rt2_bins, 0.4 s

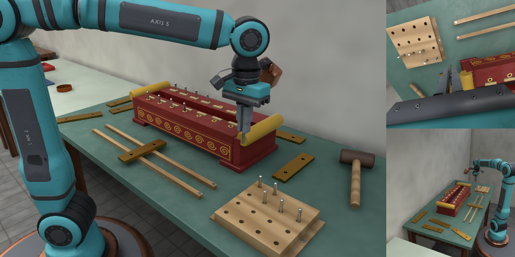R 448 -352 943, -1 0 -100, -6 100 0, 7. Camera -94 -809 1280, 57 70 -43, 76 -65 -3

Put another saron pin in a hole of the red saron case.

0 170 189 135 128 127 128 255
